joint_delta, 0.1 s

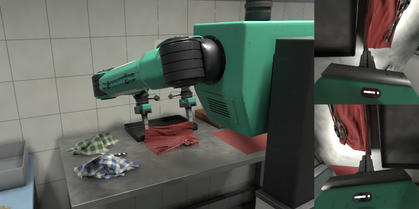R joints 80 28 -104 74 100 -80 -41, 620 -176 87, -28 2 -96, 96 -8 -28, 2. L joints 74 15 -92 63 89 -89 -48, 646 82 87, -26 2 -96, -96 9 26, 2. Torso joints 782. Base. Camera -508 642 567, 85 -46 -27, -48 -87 -3

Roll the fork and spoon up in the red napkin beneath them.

R467475505436509493461502 L476471499431500500461502
